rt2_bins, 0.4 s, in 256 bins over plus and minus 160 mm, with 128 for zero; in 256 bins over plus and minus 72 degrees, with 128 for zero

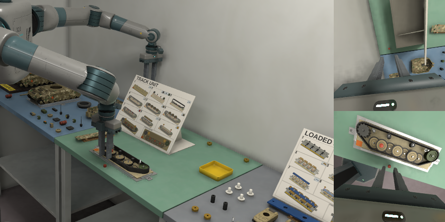R 468 -16 860, 0 0 -100, 83 -56 0, 29. L 593 608 1010, 0 0 -100, -69 -72 1, 40. Base. Camera 731 -1581 1658, -1 94 -35, 100 4 8

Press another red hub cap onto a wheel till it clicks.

0 128 128 128 128 128 128 196 128 127 62 128 128 128 176 128 128 128
